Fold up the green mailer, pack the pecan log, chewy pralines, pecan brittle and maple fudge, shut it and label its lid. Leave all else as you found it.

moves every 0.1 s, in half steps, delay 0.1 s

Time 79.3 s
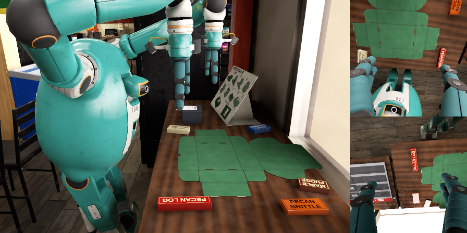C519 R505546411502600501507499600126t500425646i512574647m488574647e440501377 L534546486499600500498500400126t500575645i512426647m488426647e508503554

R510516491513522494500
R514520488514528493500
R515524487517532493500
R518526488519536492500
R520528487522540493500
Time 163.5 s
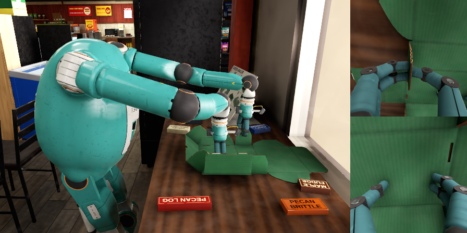C519 R542630493501600500499500400085t500450645i512553646m488550646e507557428 L576622531495600500498500400000t500510629i512494630m488494630e512558561

Lt500482486i500516490m500517489
L494498499501500497500
L479490497500500493500
L466488499499502488500m500517488
L458492499498502482500
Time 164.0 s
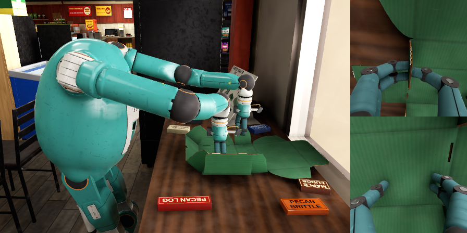C519 R542630493500600500499500400085t500450645i512553646m488551646e507557428 L574621531499600501498501400000t500509629i512494630m488495631e511561568

R497536495 L453496498498500479500
Rt500502501m500497501 L448504499498500479500
Ri500496501 L449512496498502479500
Rt500504501i500495501m500495501 L452520496498502479500
L452528496498502479500
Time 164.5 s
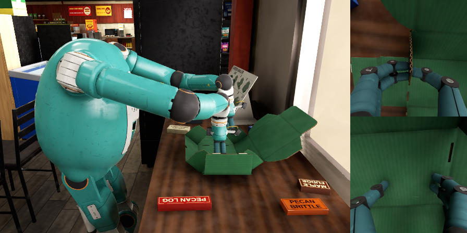C519 R542630493500600500500500400085t500450645i512554646m488551646e507557428 L563620532521598500498501400000t500509629i512494629m488495631e505570588

Ri500494501 L454536497498502479500
L462544497499502481500
L471550496499502484500
L481546496499502488500
hold
